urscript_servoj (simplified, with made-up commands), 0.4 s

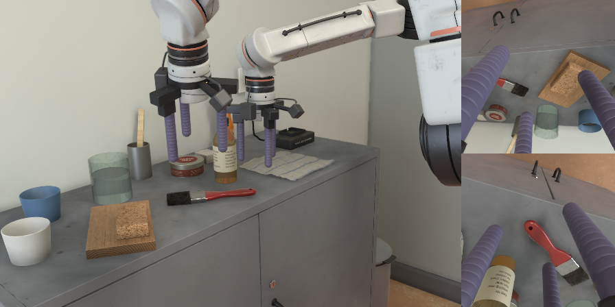R joints 110 32 69 94 -46 -93 25, 629 -100 104, 2 1 -100, -86 51 -1, 75. L joints 169 1 2 117 26 -48 4, 553 189 217, 19 -18 -97, 3 98 -18, 85. Torso joints 753. Camera -47 780 447, 63 -72 -29, -76 -65 -5
right: servoj([1.9226, 0.5524, 1.2002, 1.6324, -0.8054, -1.6213, 0.4439])
right: rq_move(89)
left: servoj([2.9432, 0.0186, 0.0311, 2.0349, 0.4539, -0.8415, 0.0741])
left: rq_move(68)
set_torso([0.753])

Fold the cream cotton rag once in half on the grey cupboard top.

right: servoj([1.9485, 0.7571, 1.1549, 1.7195, -0.8269, -1.6564, 0.3891])
right: rq_move(103)
left: servoj([2.8618, 0.0256, 0.2183, 2.0453, 0.4547, -0.6199, -0.0522])
left: rq_move(85)
